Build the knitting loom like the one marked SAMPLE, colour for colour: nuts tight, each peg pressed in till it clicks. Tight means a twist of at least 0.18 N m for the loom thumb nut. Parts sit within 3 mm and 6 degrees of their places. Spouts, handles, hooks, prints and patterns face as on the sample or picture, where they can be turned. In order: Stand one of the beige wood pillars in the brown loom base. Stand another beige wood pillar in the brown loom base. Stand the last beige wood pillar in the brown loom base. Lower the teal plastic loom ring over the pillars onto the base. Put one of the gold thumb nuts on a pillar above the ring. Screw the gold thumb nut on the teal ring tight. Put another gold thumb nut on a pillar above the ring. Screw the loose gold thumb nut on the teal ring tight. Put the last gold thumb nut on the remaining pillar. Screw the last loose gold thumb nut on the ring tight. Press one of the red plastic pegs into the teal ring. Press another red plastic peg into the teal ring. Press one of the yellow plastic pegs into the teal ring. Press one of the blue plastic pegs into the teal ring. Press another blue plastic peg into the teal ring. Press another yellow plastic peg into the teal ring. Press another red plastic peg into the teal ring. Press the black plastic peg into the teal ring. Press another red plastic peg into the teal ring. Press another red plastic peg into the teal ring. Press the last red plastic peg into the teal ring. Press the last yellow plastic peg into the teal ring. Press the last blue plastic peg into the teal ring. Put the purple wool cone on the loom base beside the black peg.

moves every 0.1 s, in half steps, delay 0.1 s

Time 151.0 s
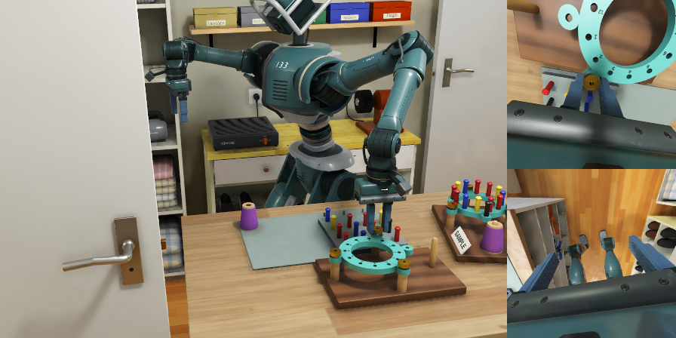C521 R433612663500600500460500592110e431566738 L569647522502600500400502498024e596549577

L498502500500614500500
L498502500500614500500e518524502
L498502500500614500500
L498502500500616500500
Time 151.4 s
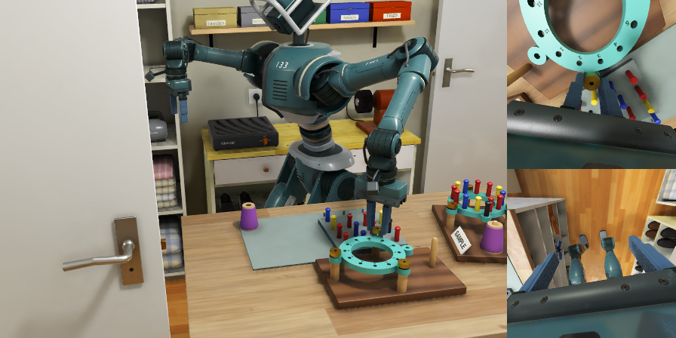C521 R433612663500600500460500592110e431566737 L569647522502600500430501571024e600553578

L498502500500616500500
L498502500500616500500
L498502500500616500500
L498502500500616500500
